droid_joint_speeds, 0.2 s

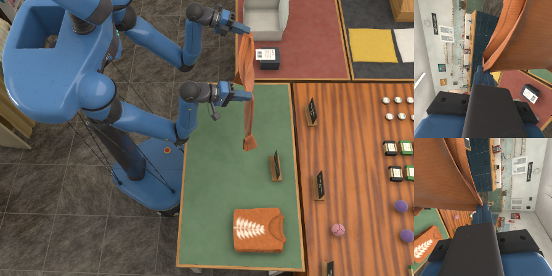R joints -10 33 140 -2 -103 -90, 586 -132 631, 93 13 -34, 34 5 94, 3. L joints -1 33 141 7 -104 -91, 586 181 632, 93 -13 -34, -34 5 -94, 4. Torso joints 819. Base. Camera 508 -812 1699, -6 43 -90, 100 3 -5

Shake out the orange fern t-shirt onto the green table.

[0.00, 0.00, 0.00, 0.00, 0.00, 0.00, 1.00, 0.00, 0.00, 0.00, 0.00, 0.00, 0.00, 0.93, 0.000, 0.000, 0.000, 0.00]
